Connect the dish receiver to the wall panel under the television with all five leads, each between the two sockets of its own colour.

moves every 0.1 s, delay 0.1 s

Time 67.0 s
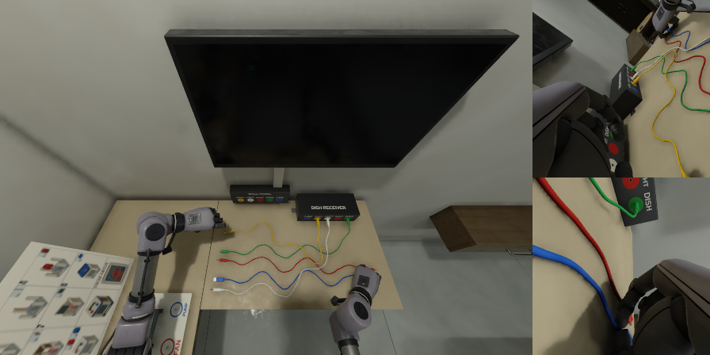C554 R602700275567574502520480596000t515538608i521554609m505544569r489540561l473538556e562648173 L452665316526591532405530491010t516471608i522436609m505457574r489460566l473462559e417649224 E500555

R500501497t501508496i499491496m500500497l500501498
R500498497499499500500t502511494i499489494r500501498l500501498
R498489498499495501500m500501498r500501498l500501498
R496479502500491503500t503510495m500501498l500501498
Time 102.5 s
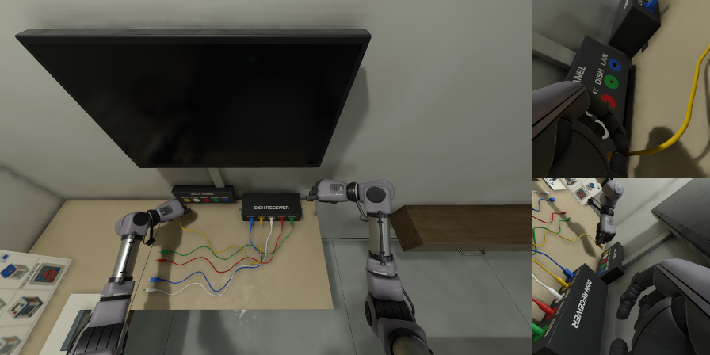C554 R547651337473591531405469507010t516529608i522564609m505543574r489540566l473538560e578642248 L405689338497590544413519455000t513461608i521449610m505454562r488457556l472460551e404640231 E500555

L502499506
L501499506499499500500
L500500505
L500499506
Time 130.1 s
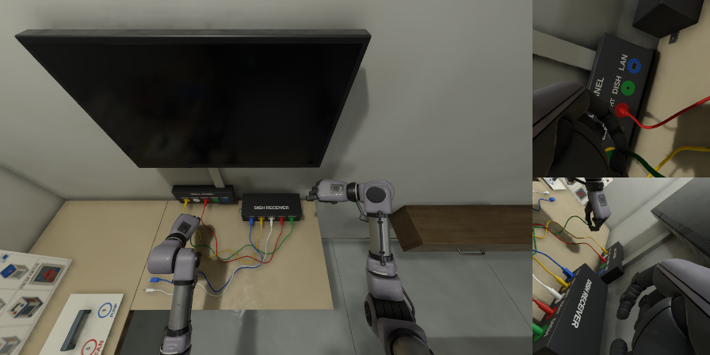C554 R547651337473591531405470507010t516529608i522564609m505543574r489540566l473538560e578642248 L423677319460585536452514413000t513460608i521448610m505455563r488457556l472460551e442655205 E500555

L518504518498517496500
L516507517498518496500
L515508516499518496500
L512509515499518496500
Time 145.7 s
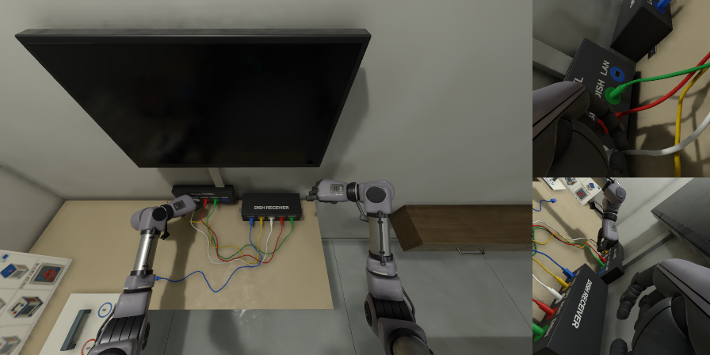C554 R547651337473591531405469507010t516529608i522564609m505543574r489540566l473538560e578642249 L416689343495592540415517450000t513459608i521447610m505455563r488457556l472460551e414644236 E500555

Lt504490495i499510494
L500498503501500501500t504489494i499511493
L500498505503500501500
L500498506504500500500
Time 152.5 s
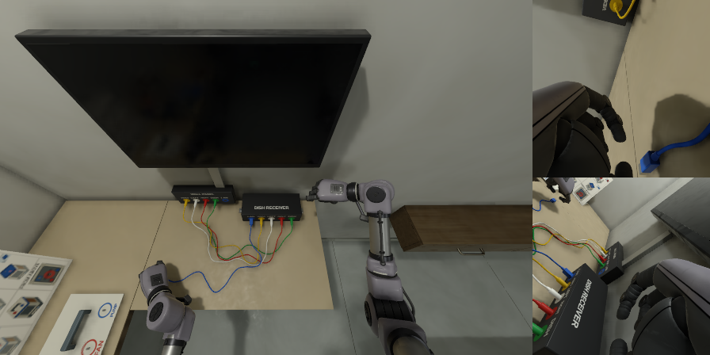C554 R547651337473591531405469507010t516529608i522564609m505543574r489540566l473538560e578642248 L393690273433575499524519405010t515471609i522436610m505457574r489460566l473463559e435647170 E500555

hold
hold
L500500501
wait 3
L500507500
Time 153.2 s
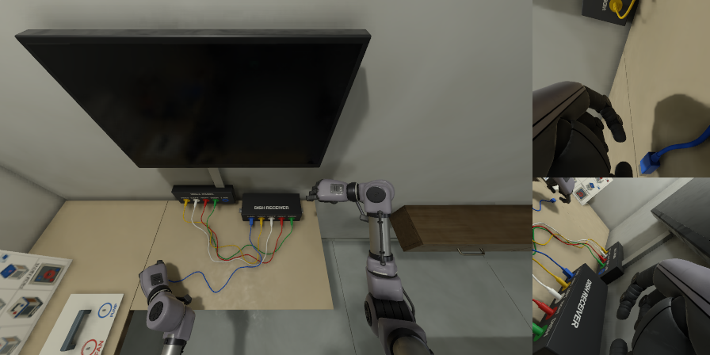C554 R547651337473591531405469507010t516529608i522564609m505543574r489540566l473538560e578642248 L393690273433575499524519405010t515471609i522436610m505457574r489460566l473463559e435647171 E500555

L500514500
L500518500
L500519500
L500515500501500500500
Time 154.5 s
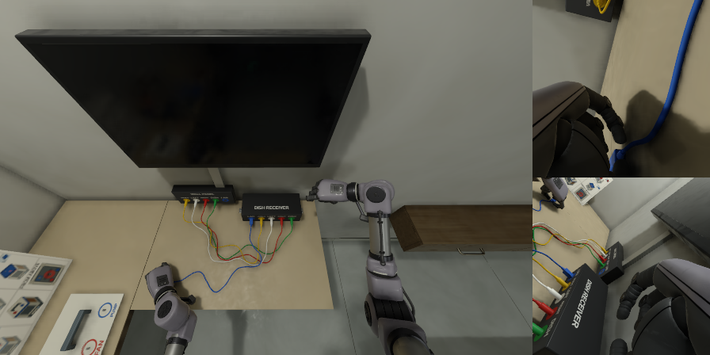C554 R547651337473591531405469507010t516529608i522564609m505543574r489540566l473538560e578642248 L393700273433574499524520405004t514467608i522439610m505457574r489460566l473463559e435648172 E500555

Li500505500
L500502499t501498500i500505500
Lt501497500i500505500
Lt500497500i499505500
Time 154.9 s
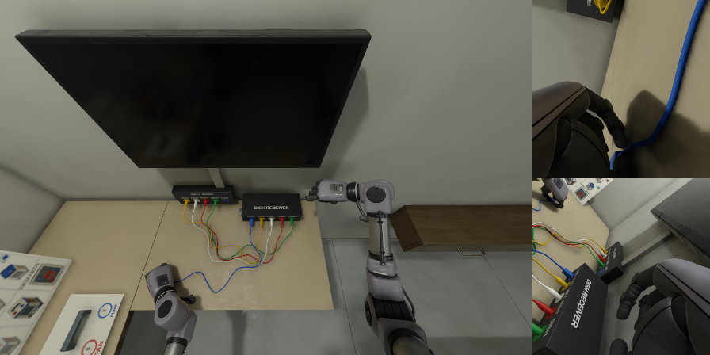C554 R547651337473591531405469507010t516529608i522564609m505543574r489540566l473538560e578642248 L393700273433574499524520405000t515465608i522443610m505457574r489460566l473463559e435648172 E500555

Lt500496500i500505500
Lt500496500i500505500
Lt501499499i500502499m500500499
Lt501495497i500505497m500500497r500500497l500500498
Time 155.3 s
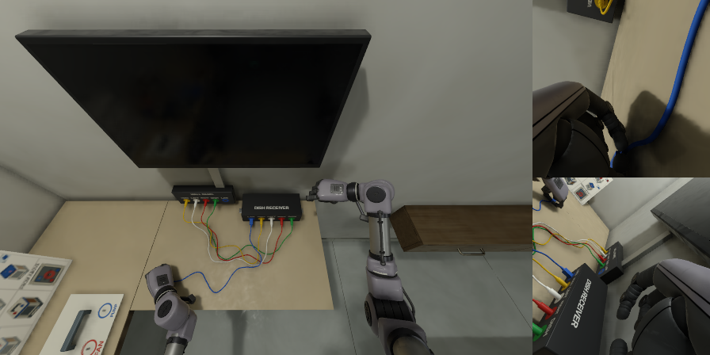C554 R547651337473591531405469507010t516529608i522564609m505543574r489540566l473538560e578642248 L393700274433574500523521405000t515462609i521446610m505457574r489460566l473463559e435648172 E500555

hold
Lm500500497r500500497l500500497
Lm500500497r500500497
Lm500500497r500500497l500500498
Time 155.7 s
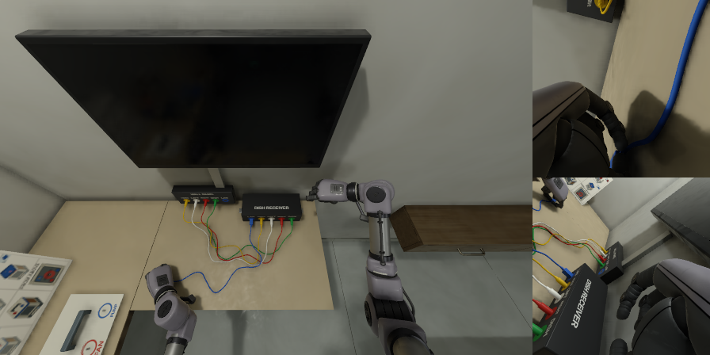C554 R547651337473591531405469507010t516529608i522564609m505543574r489540566l473538560e578642248 L393700273433574499524520405000t515462608i521446610m505457571r489460563l473463556e435648172 E500555

Lm500500497r500500497l500500498
Lt501494497i499507497m500500497r500499498l500499498
L500500497t502491496i499510495m500500497r500499498
L501497498t502488494i499512493r500499498l500499498
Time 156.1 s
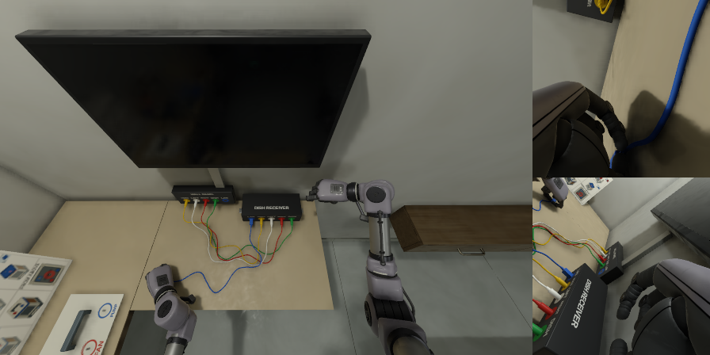C554 R547651337473591531405469507010t516529608i522564609m505543574r489540566l473538560e578642248 L393700273433574499524520405000t515462608i521446610m505456567r489460559l473462554e435648172 E500555

L503488500500504499500m500499498r500499498
L505478505500509498500t502491496i499509495m500499498r500499498l500499498
L510474510500513496500t503496498i500506497m500499498
L516474515500516495500r500499499l500499499
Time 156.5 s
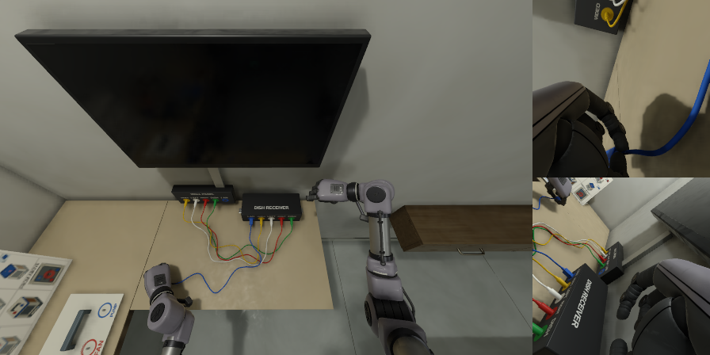C554 R547651337473591531405469507010t516529608i522564609m505543574r489540566l473538560e578642248 L395693275435576505516520403000t513461608i521448610m505455564r488458557l472461552e434646170 E500555

L523475521500518494500t503495498
L527478525500518494500t503493497i500507495
L530481529500518495500t503492496i499508494
L532483532500518495500t503490496i499510494
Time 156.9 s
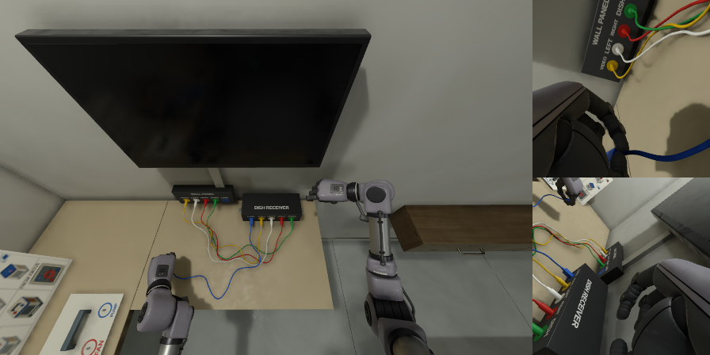C554 R547651337473591531405469507010t516529608i522564609m505543574r489540566l473538560e578642248 L406684285445581521491519402000t513461608i521448610m505455563r488457556l472460551e436647171 E500555

L533486533499518494500t503489495i499511493
L533489534499518494500t504488494i499511492
L534491535500518494500i499512492
L533495534500518494500
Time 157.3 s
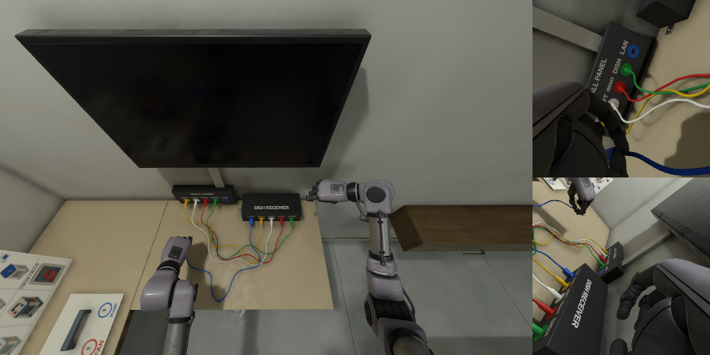C554 R547651337473591531405470507010t516529608i522564609m505543574r489540566l473538560e578642248 L421678300459585533467520408000t513460608i521448610m505455563r488457556l472460551e444652182 E500555

L531498532499518494500
L529500531499518494500
L527503531500518494500
L525506529500518494500
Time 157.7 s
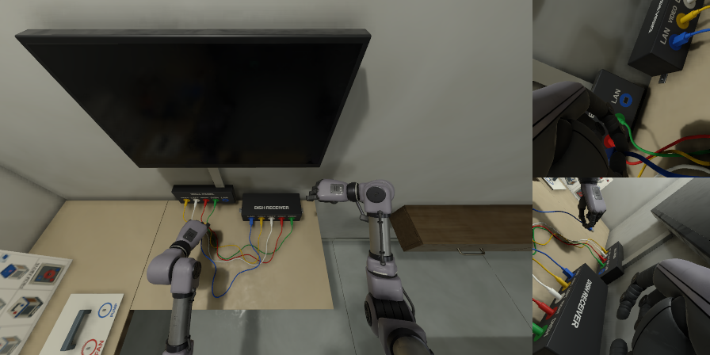C554 R547651337473591531405470507010t516529608i522564609m505543574r489540566l473538560e578642248 L435677315477588542446524420000t513460608i521448610m505455563r488457556l472460551e446655197 E500555

L522508527499518494500
L519509525499518494500
L515511523499518494500
L512513521499518494500
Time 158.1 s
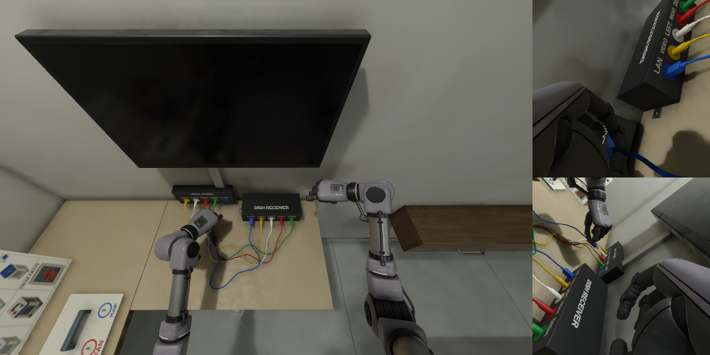C554 R547651337473591531405470507010t516529608i522564609m505543574r489540566l473538560e578642248 L445680327496589545428529437000t513460608i521448610m505455563r488457556l472460551e440655211 E500555

L510515519499517495500
L508515518500514495500
L506515518500508497500
L504514516
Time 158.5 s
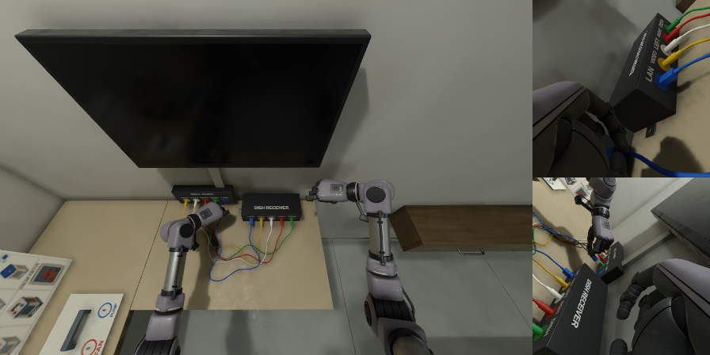C554 R547651337473591531405470507010t516529608i522564609m505543574r489540566l473538560e578642248 L451686336513589544418535454000t513460608i521448610m505455563r488457556l472460551e433652224 E500555

L502509509t504490495i499510493
Lt503491496i499509494
Lt503493497i499508495m500500499
L500500500t503495498i499506497
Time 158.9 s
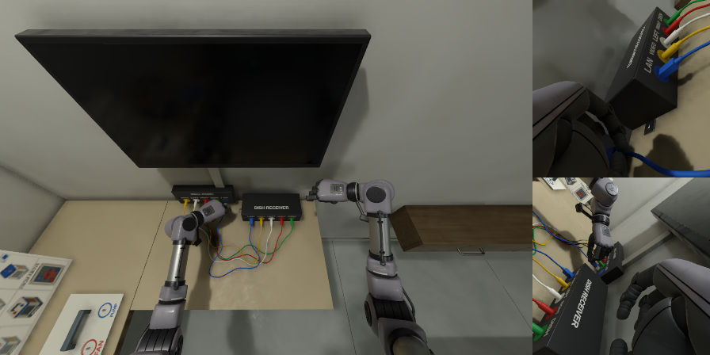C554 R547651337473591531405469507010t516529608i522564609m505543574r489540566l473538560e578642248 L451689339513589544418535455000t513460608i521448610m505455563r488457556l472460551e434651230 E500555

L500500501500500499500
L500500503499498495500
L500499505498496491500
L499499506498496491500
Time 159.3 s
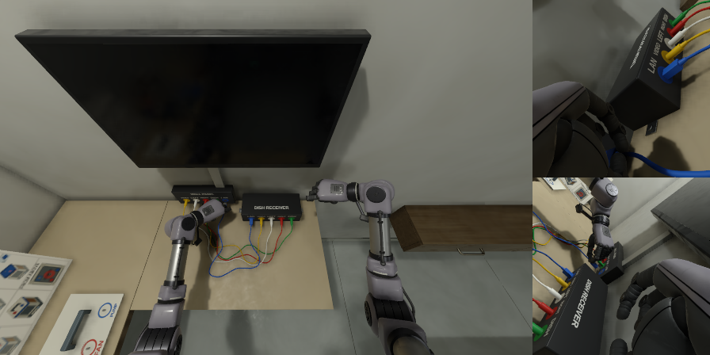C554 R547651337473591531405469507010t516529608i522564609m505543574r489540566l473538560e578642248 L452689340517588544421539453000t513461608i521448611m505455562r488457556l472460551e433651230 E500555

L499500506499497493500
L500500506
L500500506
L501499506500500499500
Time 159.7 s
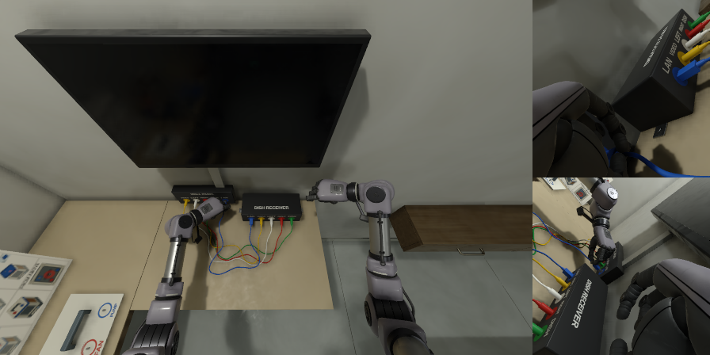C554 R547651337473591531405469507010t516529608i522564609m505543574r489540566l473538560e578642248 L452689343523587543426544450000t513461608i521448611m505455562r488457556l472460551e431650232 E500555

L500499505
Lt503493497i499507495
Lt503492497i499508495
Lt503491496i499509494
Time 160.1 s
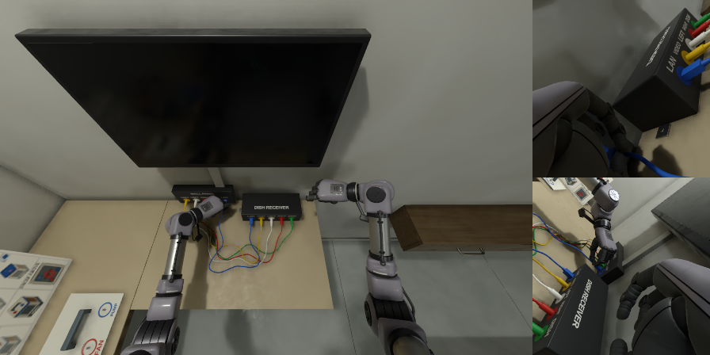C554 R547652337473591530405469507010t516529608i522564609m505543574r489540566l473538560e578642249 L452688344524587543426545450000t513461608i521448610m505455562r488457556l472460551e431649234 E500555

Lt504490495i499510493
L500499503t504488494i499511492
L500499504502500501500i499512492
L500498506504500501500
L500497508504500500500
L500497508504500500500
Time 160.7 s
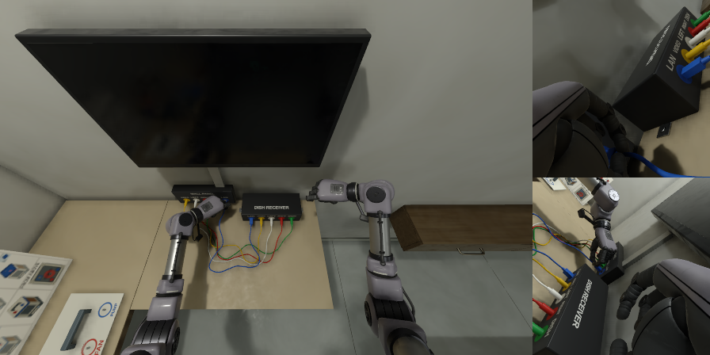C554 R547652337473591530405469507010t516529608i522564609m505543574r489540566l473538560e578642249 L452688345523586545426546451000t513461608i521449610m505455562r488457556l472460551e432649234 E500555

L500497509505500500500
L500496511505500500500
L500495512505500500500
L500494513505500500500
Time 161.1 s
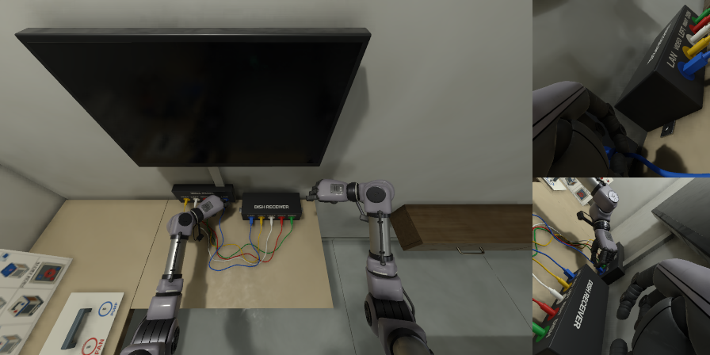C554 R547652336473591530405470507010t516529608i522564609m505543574r489540566l473538560e578642249 L452688346524584549426548453000t513462608i521450610m505455562r488457556l472460551e431649234 E500555

L500496510
hold
hold
L500495512i499509493
L500495513t504489496i500508494
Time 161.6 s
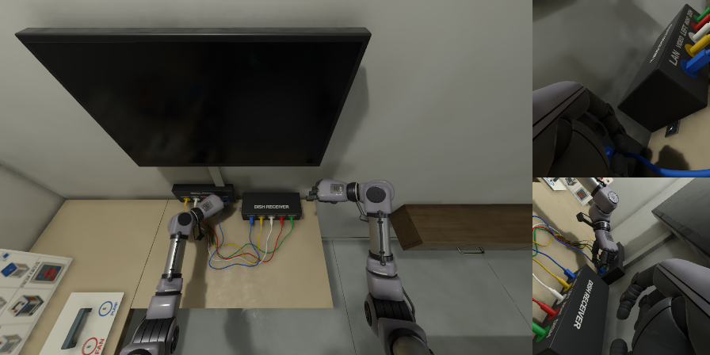C554 R547652336473591530405469507010t516529608i522564609m505543574r489540566l473538560e578642249 L452688347524582552426550455000t513462608i521450610m505455562r488457556l472460551e431649235 E500555

L500495514t503490496i499507495
Lt503491497i499506496
L500496509t503491498
L499497505i500505497
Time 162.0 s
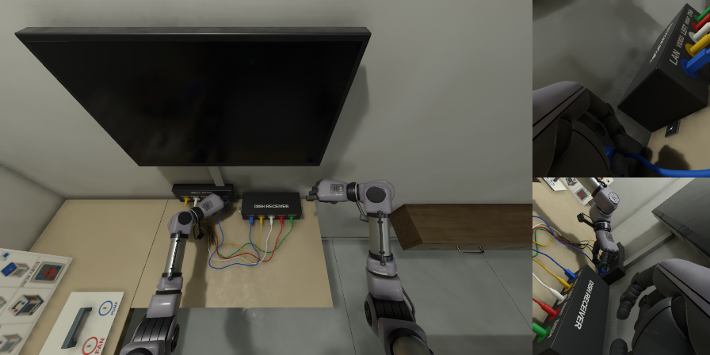C554 R547652336473591530405470507010t516529608i522564609m505543574r489540566l473538560e578641249 L452688347524582552426550455000t513463607i521450609m505455562r488457556l472460551e431649236 E500555

L500498501t503491498
L500500498t503492498
hold
hold
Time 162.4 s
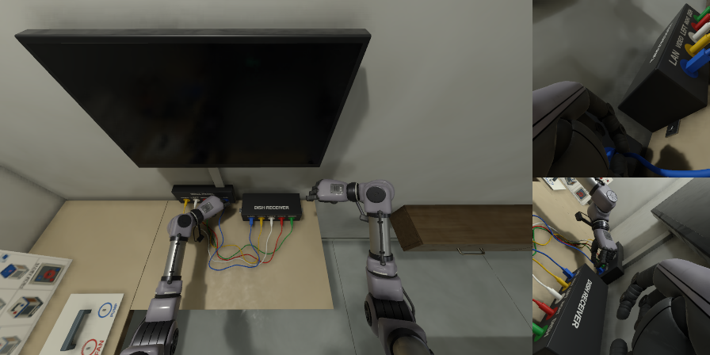C554 R547651337473591531405469507010t516529608i522564609m505543574r489540566l473538560e578642248 L452688346523582553426550455000t513462608i521449610m505455562r488457556l472460551e431650233 E500555

Lt503494498i500505496m500500501
Lt503495499i500504498m500500502r500500501
L501500499t503497499i500503498m500500502r500500502l500500501
L501500498t502503501i500496500m500501504r500501503l500501503
L501501497t502515503i502482502m500500506r500501505l501502505
L500500495t502523503i502474502m500500506r500501505l501502507
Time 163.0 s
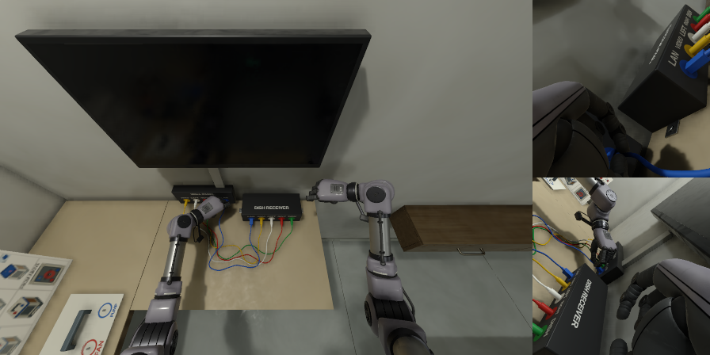C554 R547651337473591531405469507010t516529608i522564609m505543574r489540566l473538560e578642248 L452688346524582553426550455000t513462609i521447611m505456565r488458558l472460552e431650232 E500555

L500498496t501520501i502479501m500500506r500501506l500501505
L500493496i501489500m500501505l500500503
L500488494r500501503
L500480489
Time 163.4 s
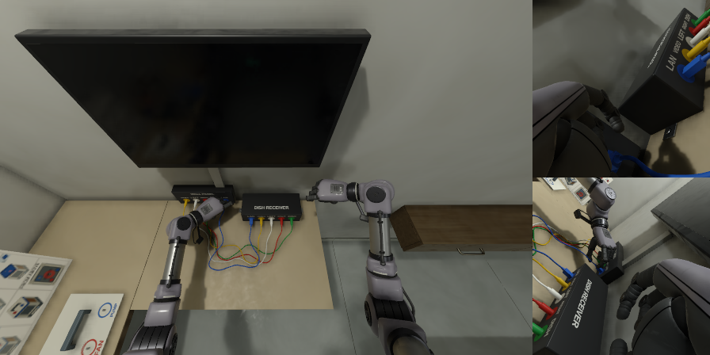C554 R547651337473591531405469507010t516529608i522564609m505543574r489540566l473538560e578642248 L452687344523582553426550455031t515485611i524422612m505456573r489459565l473462559e430650230 E500555

L499473485
L496467482
L493464480
L486465478
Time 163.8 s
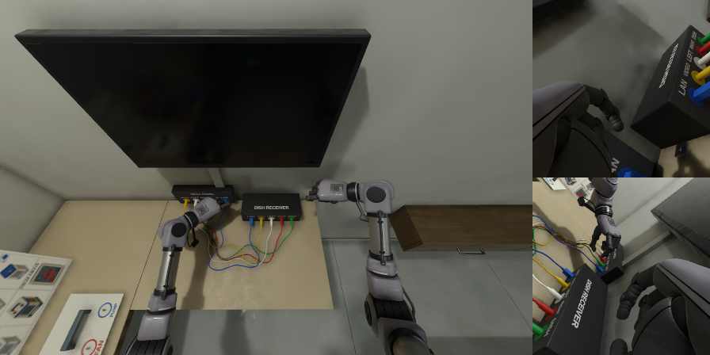C554 R547651337473591531405469507010t516529608i522564609m505543574r489540566l473538560e578642248 L451675338523582553426550455032t515486611i524421613m505457574r489460566l473462559e428652223 E500555

L481467478
L481475483
L484483488
L492492494
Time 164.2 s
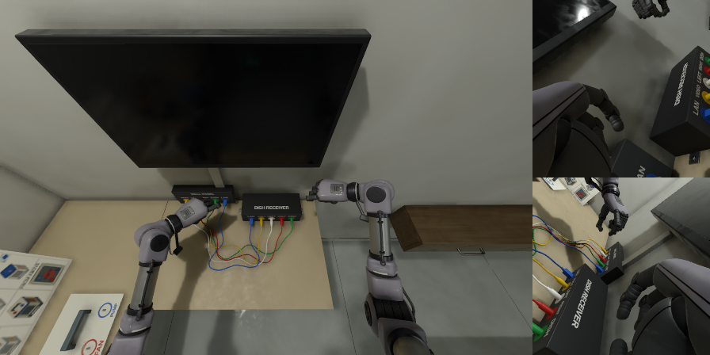C554 R547651337473591530405469507010t516529608i522564609m505543574r489540566l473538560e578642249 L444662329523582553426550455032t515486611i524421613m505457574r489460566l473462559e415649215 E500555

L498498498
hold
hold
hold
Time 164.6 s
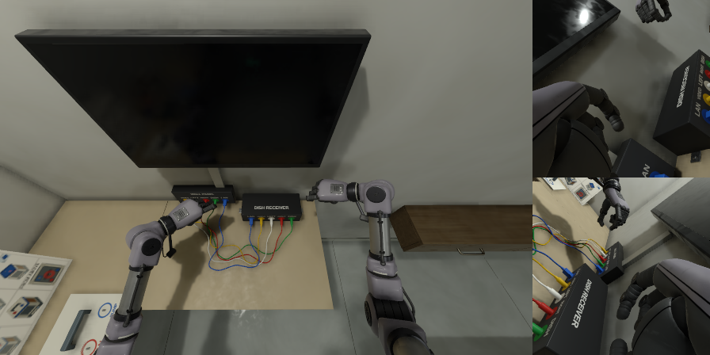C554 R547651337473591531405470507010t516529608i522564609m505543574r489540566l473538560e578642248 L442659327524582553426550455032t515486611i524421613m505457574r489460566l473462559e410647213 E500555

hold
hold
hold
hold
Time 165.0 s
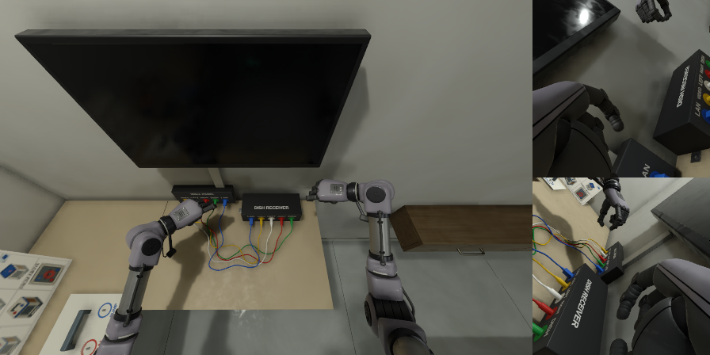C554 R547651337473591531405469507010t516529608i522564609m505543574r489540566l473538560e578642248 L442660327524582553426550455032t515486611i524421613m505457574r489460566l473462559e410647213 E500555

hold
hold
hold
hold
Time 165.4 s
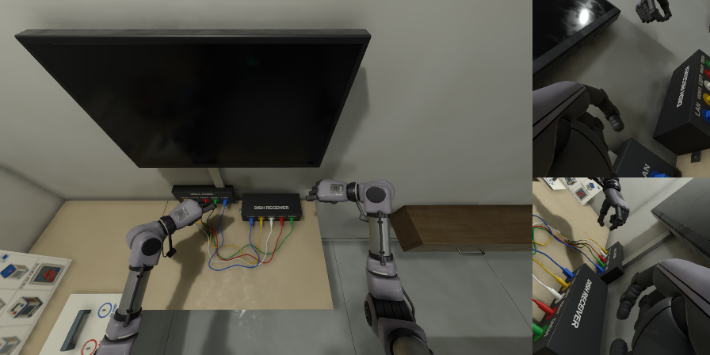C554 R547651337473591531405469507010t516529608i522564609m505543574r489540566l473538560e578642248 L442660327524582553426550455032t515486611i524421613m505457574r489460566l473462559e410647213 E500555

done
